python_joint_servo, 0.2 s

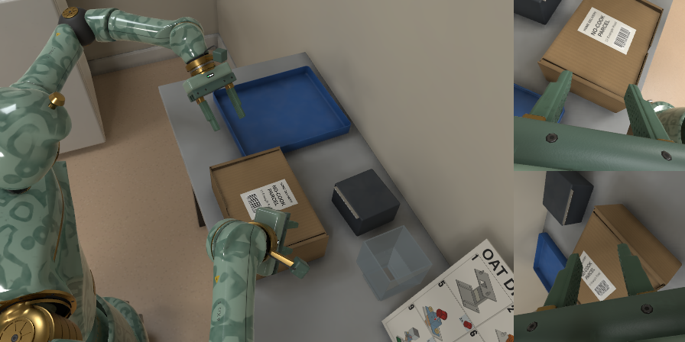R joints 122 55 -91 124 -126 75 96, 571 -160 202, 59 32 -74, -46 -62 -64, 41. L joints 119 63 -94 106 -70 64 -57, 560 183 200, 21 -73 -65, -96 -27 0, 60. Torso joints 175. Base. Camera 352 -578 1005, 21 58 -79, 94 -34 0
right.servo_j([2.126, 0.968, -1.581, 2.157, -2.207, 1.309, 1.676])
right.gripper.move(0.041)
left.servo_j([2.079, 1.105, -1.643, 1.842, -1.228, 1.110, -1.002])
left.gripper.move(0.060)
torso.move(0.175)
base.move(0.000, 0.000, 0.000)

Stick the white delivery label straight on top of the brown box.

finish()
